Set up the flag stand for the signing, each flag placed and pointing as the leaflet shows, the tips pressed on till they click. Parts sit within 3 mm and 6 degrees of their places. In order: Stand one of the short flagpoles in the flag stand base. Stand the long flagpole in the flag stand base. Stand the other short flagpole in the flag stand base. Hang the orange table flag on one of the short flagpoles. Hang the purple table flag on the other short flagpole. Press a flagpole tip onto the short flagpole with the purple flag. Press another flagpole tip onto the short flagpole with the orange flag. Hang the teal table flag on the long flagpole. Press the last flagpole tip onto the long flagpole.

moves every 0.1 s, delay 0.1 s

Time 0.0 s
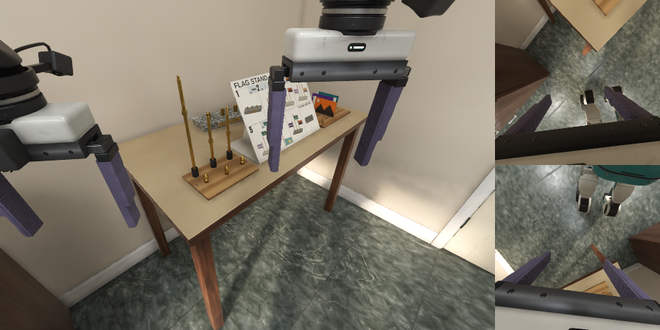C536 R527549317500600500401500489128e593495282 L440566300500600500599500512128e382510255 E494536

hold
R500498500 L500498500
R500493500e500493500 L500493500e500493500
R500487500e500486500 L500487500e500486500
R500482500e500481500 L500482500e500481500
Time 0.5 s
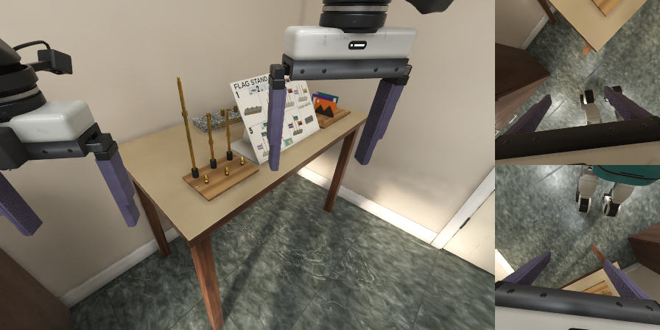C536 R527549317500600500401500489128e593496282 L440566300500600500599500512128e382511254 E494536

R500477500e499479500 L500477500e500479500
R500473500e499478500 L500473500e501478500
R500476500e499479500 L500476500e501479500
R500480500e500480500 L500480500e500480500
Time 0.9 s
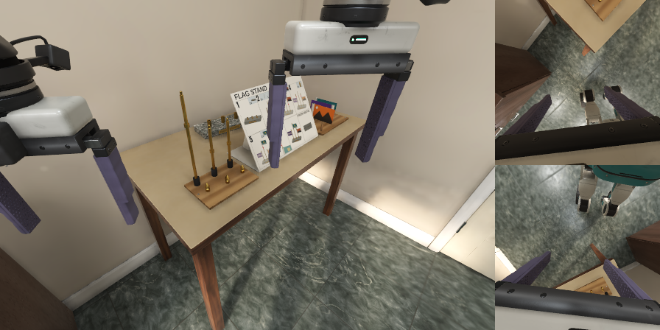C536 R527547317500600500401500489128e593496282 L440564300500600500599500512128e382511255 E494536

R500481500e500480500 L500481500e500480500
R500482500e500480500 L500481500e500480500
R500481500e500480500 L500481500e500480500
R500480500e500480500 L500481500e500480500
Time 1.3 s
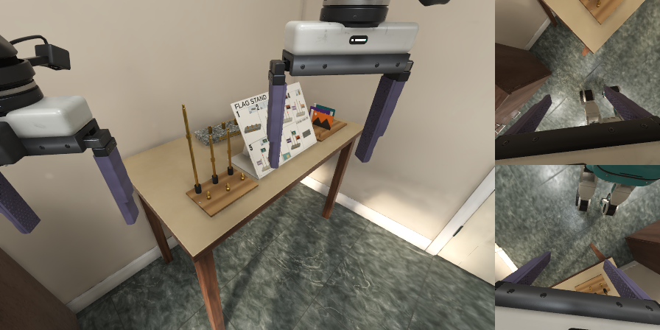C536 R527548317500600500401500489128e593496282 L440564300500600500599500512128e382511255 E494536

R500479500e500480500 L500479500e500480500
R500480500e500480500 L500480500e500480500
R500481500e500480500 L500481500e500480500
R500481500e500480500 L500481500e500480500
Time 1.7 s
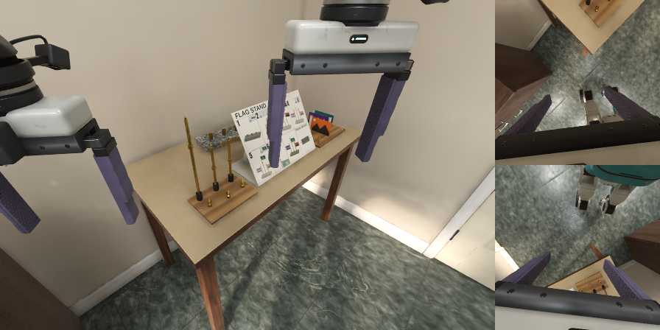C536 R527548317500600500401500489128e593496282 L440564300500600500599500512128e382511255 E494536

R500481500e500480500 L500480500e500480500
R500483500e501481500 L500483500e499481500
R500488500e502484501 L500489500e499485500
L500496500
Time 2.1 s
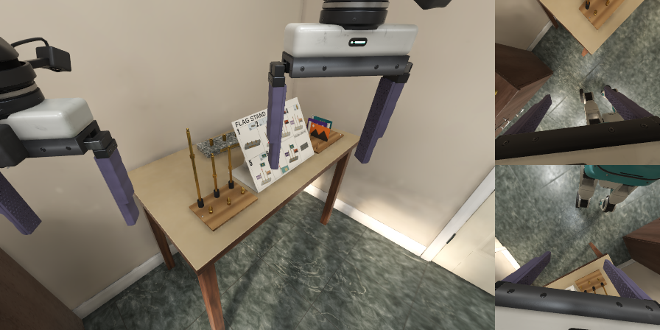C536 R527549317500600500401500489128e593496282 L440565300500600500599500512128e382511255 E494536

L500499500
hold
hold
hold
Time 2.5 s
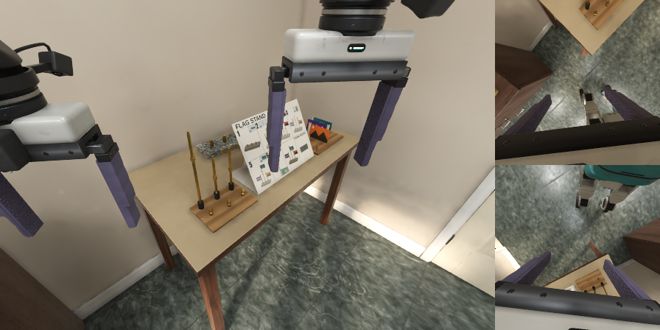C536 R527550317500600500401500489128e593495282 L440566300500600500599500512128e382510255 E494536

hold
B502500497
B506500490
B510500481
B514500473
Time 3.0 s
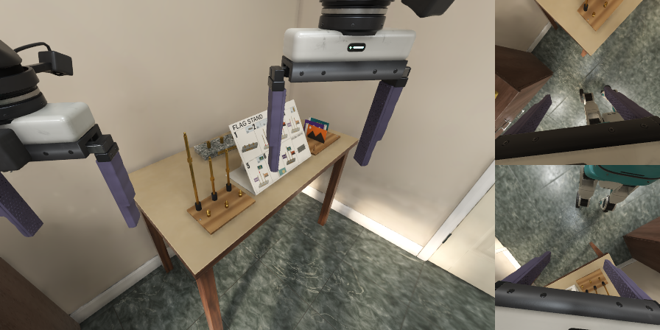C535 R527549317500600500401500489128e593495283 L441566300500600500599500512128e382510253 E494536

R501500500 B519499466
R501500500 L501500501 B523499460
B526499453
B529499446
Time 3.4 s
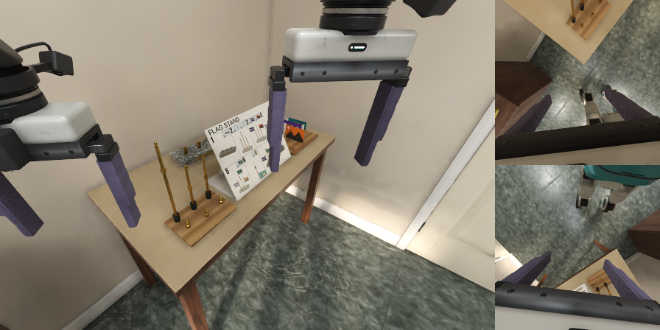C536 R528549317500600500401500489128e592495283 L441566301500600500599500512128e382510251 E494536

R501500500 B533498440
B536498435
B538497431
B540497427
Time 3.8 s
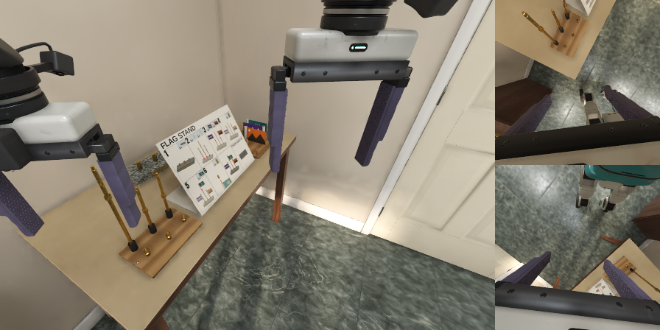C536 R528549317500600500401500489128e592495283 L441566301500600500599500512128e382510249 E494536

B542497424
B543497421
B544497419
B545497418
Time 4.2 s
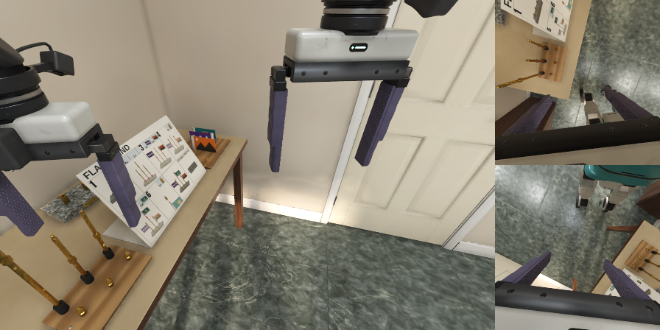C536 R528549317500600500401500489128e592495283 L441566301500600500599500512128e382510249 E494536

L501500500 B545496418
B544496419
B544497420
B543497422
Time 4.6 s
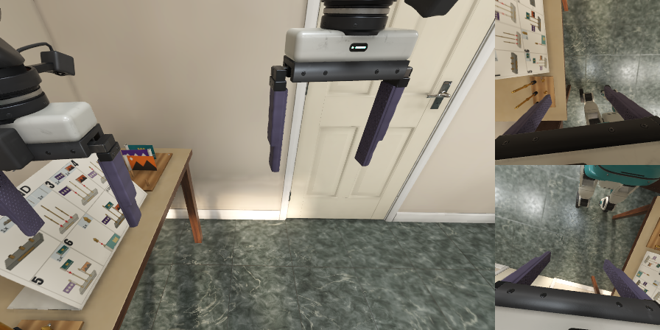C536 R528550317500600500401500489128e591495282 L441566301500600499599500512128e381510249 E494536

B541497425
B539497428
B537498432
B534498438
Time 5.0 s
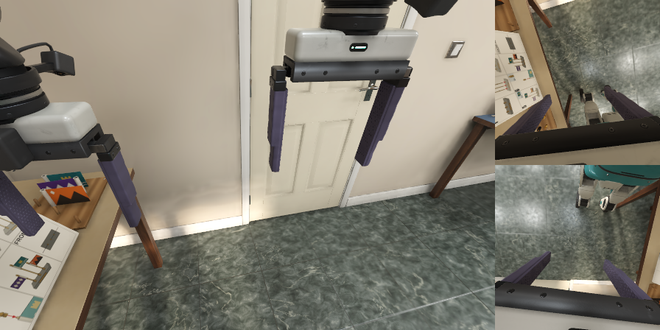C536 R528549317500600500401500489128e592495283 L441566301500600499599500512128e382510250 E494536

B531498443
B528499449
B524499455
B520499463
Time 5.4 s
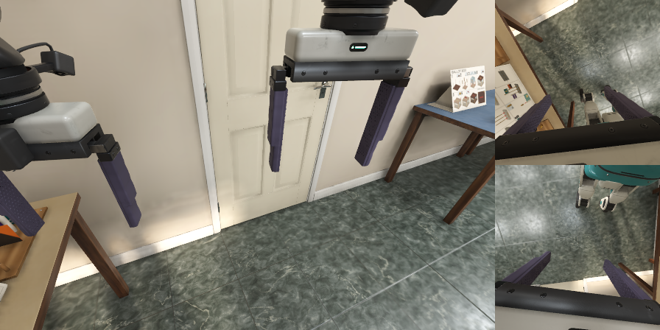C536 R528550317500600500401500489128e592495282 L441566301500600499599500512128e382510251 E494536

L499499499 B517500470
B513500477
R499500500 B508500485
R499499500 L499500499 B504500493
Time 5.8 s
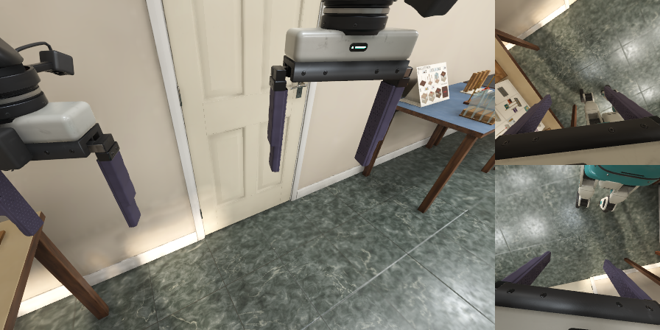C536 R528550317500600500401500489128e593495282 L441566300500600499599500512128e382510253 E494536

R499499499 B501500500
B501500505
B502500510
B504500515
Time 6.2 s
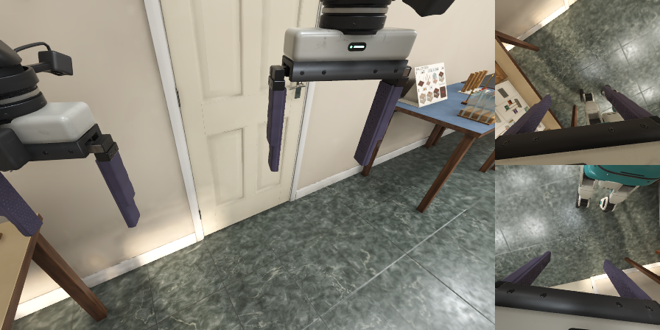C536 R527549317500600500401500489128e593495282 L440566301500600500599500512128e382510255 E494536

B505500519
B506500524
R499500500 B506500529
B507501533
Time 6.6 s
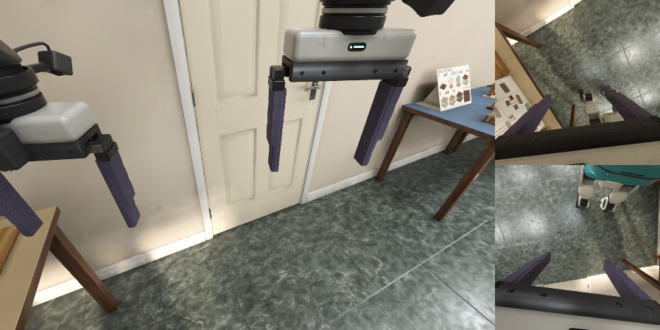C536 R527549317500600500401500489128e594495281 L440566300500600500599500512128e383510256 E494536

B509501537
L499500499 B510500541
B511500545
B511500550
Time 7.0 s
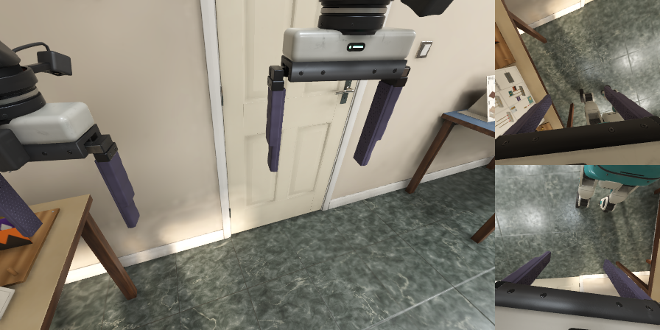C536 R527549317500600500401500489128e594495280 L440566300500600500599500512128e383510256 E494536

B512501554
R499500500 B513501557
B514501560
B515501563
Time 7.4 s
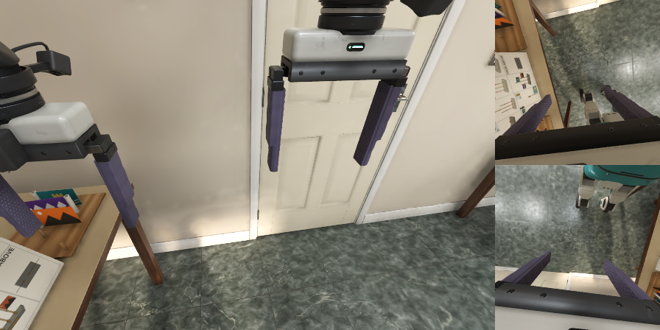C536 R527549317500600500401500489128e594495280 L440566300500600500599500512128e383510256 E494536

B516501567
B516501570
B516501572
B517501574
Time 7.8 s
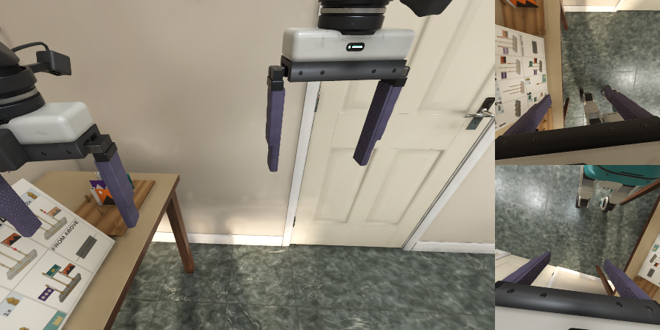C536 R527549317500600500401500489128e595495279 L440566300500600500599500512128e383510257 E494536

B518501577
B519501579
R499500500 B519501581
R499500500 L499500500 B519502582
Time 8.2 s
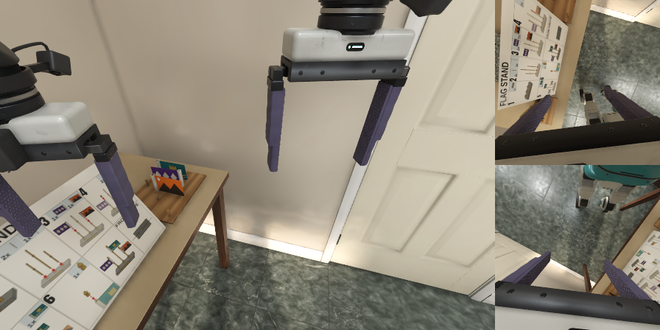C536 R527549317500600500401500489128e595495279 L440566300500600500599500512128e383510257 E494536

B519502583
B519502584
B519501585
B520501585
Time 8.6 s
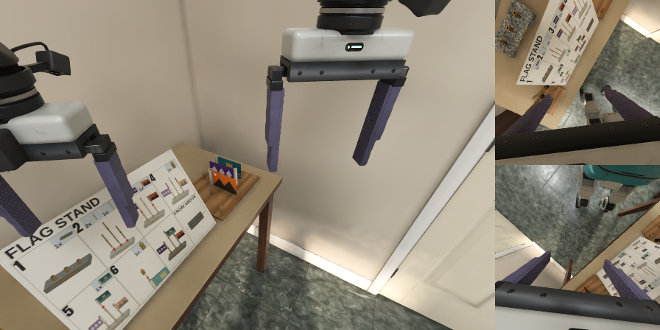C536 R527549317500600500401500489128e595495279 L440566300500600500599500512128e383510257 E494536

B520501585
B520502586
B520502586
B519502584
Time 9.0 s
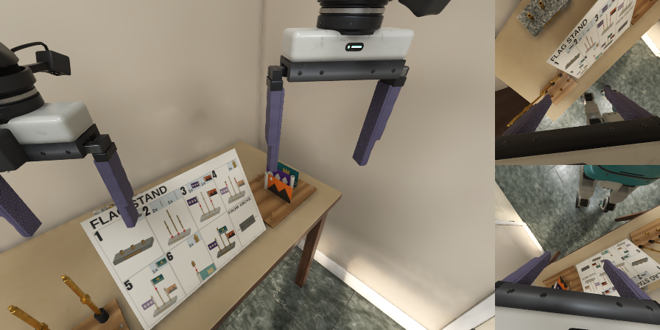C536 R527549317500600500401500489128e595495278 L440566300500600500599500512128e383510257 E494536

B519501583
B519501583
B519501581
B518502579
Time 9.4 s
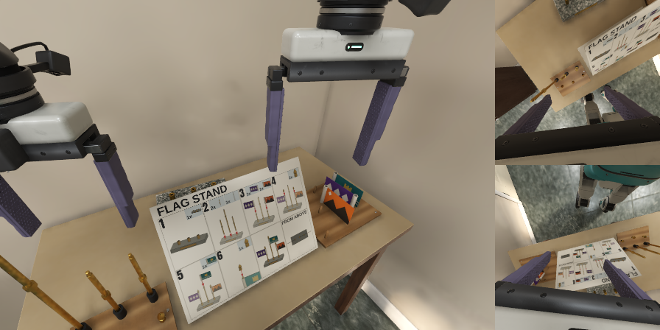C536 R527549317500600500401500489128e595495279 L440566300500600500599500512128e383510257 E494536

B518502578
L500500499 B518501576
B517501573
B516501570
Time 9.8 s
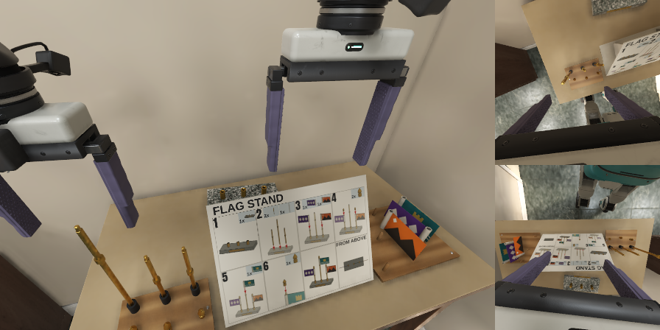C536 R527549317500600500401500489128e595495279 L440566300500600500599500512128e383510257 E494536

B515501568
B515501565
B514501562
R501500500 B514501558
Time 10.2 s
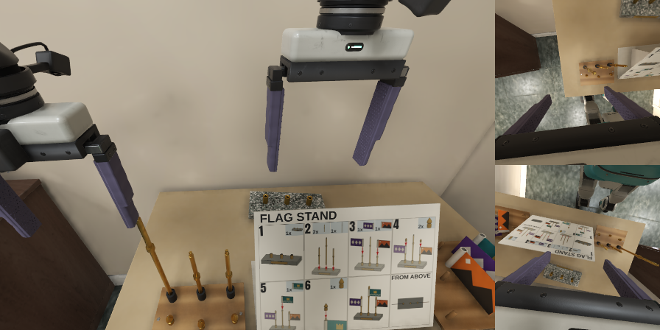C536 R527549317500600500401500489128e594495280 L440566300500600500599500512128e383510256 E494536

B513500554
B512500551
L501500500 B510500547
B510501543
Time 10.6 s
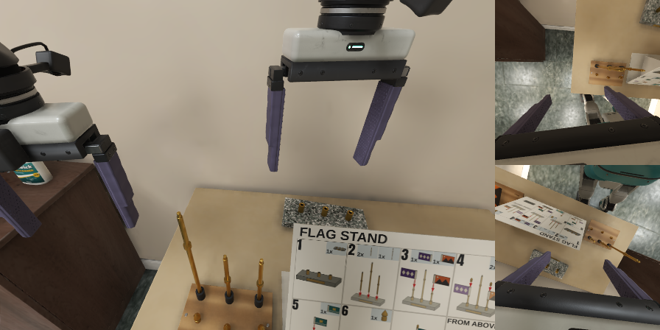C536 R527549317500600500401500489128e594495280 L440566300500600500599500512128e383510256 E494536

B509501539
B508500535
B507500530
L501499500 B506500525
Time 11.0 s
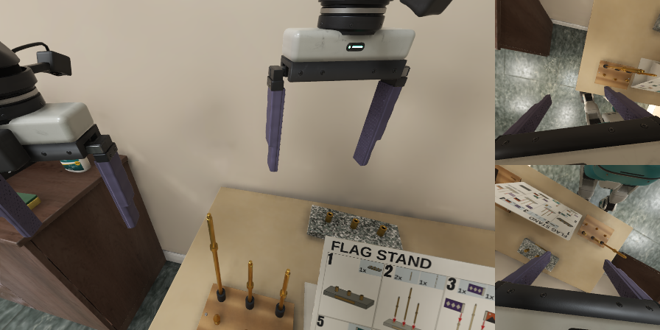C536 R527549317500600500401500489128e594495281 L440566300500600500599500512128e383510255 E494536

B505500521
B504500517
R501500500 L501500500 B503500512
B501500507
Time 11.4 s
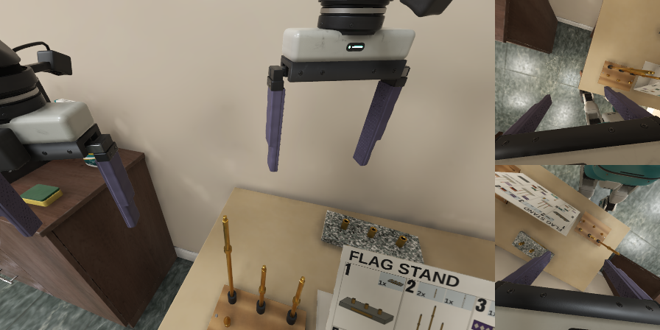C536 R527549317500600500401500489128e593495282 L440566300500600500599500512128e382510255 E494536

hold
L500500500
hold
R500500500
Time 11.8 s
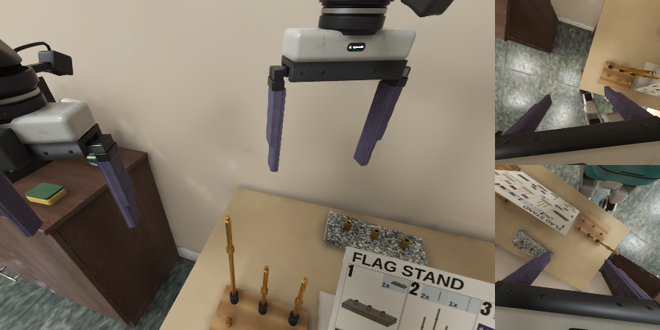C536 R527549317500600500401500489128e593495283 L441566300500600500599500512128e382510255 E494536

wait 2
E497501
E479510
E451523
E427535
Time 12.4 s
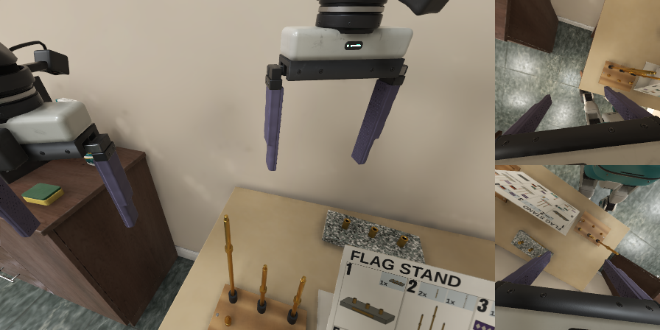C536 R525549317500600500401500486128e592495285 L439566299500600500599500514128e382510252 E492536

E421538
E439530
hold
hold
